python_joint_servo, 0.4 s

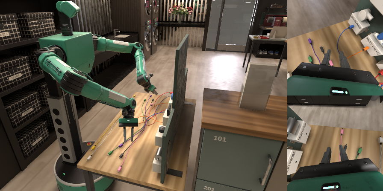R joints 88 35 -125 94 -123 84 -36, 611 -344 933, 19 -61 -77, -95 -31 0, 28. L joints 76 39 -110 101 39 -90 131, 606 295 934, 37 54 -76, 82 -57 0, 30. Torso joints 779. Base. Camera 955 -1148 1649, -27 85 -45, 96 29 -1
right.servo_j([1.535, 0.619, -2.187, 1.646, -2.151, 1.470, -0.635])
right.gripper.move(0.028)
left.servo_j([1.329, 0.676, -1.912, 1.766, 0.683, -1.579, 2.288])
left.gripper.move(0.030)
torso.move(0.779)
base.move(0.000, 0.000, 0.000)

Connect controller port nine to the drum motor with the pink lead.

right.servo_j([1.469, 0.695, -2.183, 1.507, -2.107, 1.441, -0.603])
left.servo_j([1.233, 0.569, -1.857, 1.642, 0.740, -1.678, 2.450])
